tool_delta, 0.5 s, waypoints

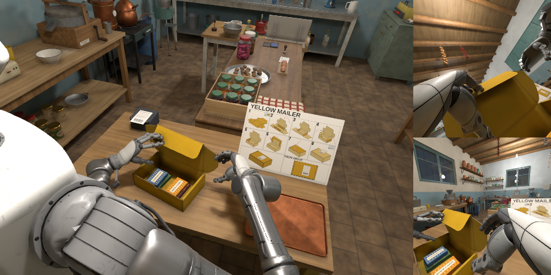R 75 687 669, -63 70 34, 15 -32 94, 67, tips 12 9 134, 25 92 135, 7 92 135, -11 93 131. L -171 728 792, 78 41 47, -35 91 -21, 101, tips 9 10 133, 24 -101 138, 6 -114 135, -11 -115 131. Base. Camera 885, 3 63 78, 100 -5 0

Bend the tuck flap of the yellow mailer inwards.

R485516481462525554501t500499500i500500500m500500500r500500500 L500502501499500500502t500500500i501489497m500503500r500504501 B500500500
